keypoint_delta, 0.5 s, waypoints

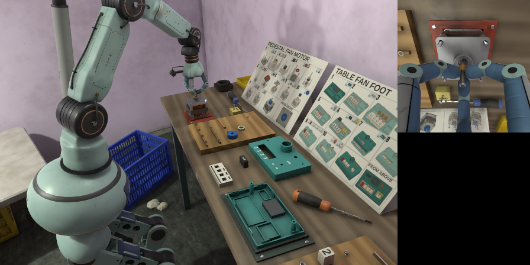R -63 522 1248, 0 100 0, 23 0 97, 10, tips 0 -14 133, 10 5 133, -11 7 133. Base. Camera 633, -5 50 87, 100 9 0

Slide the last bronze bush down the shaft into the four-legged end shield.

R499512500503500509499500490t500505497i492496495m507495494 B500500500
